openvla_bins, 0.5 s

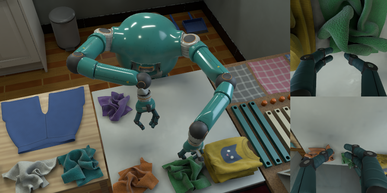R 10 134 1273, 8 85 52, 91 -28 30, 27, tips 0 -23 145, 12 21 146, -12 22 146. L 204 276 1269, -3 61 79, -96 21 -19, 27, tips 0 23 145, 12 -22 146, -12 -22 146. Base. Camera 1993, 2 -61 -79

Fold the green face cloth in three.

128 128 128 128 128 128 54 128 128 128 128 128 128 128 128 128 128 133 133 128 128 128 56 128 128 128 128 128 128 128 128 128 128 128 128
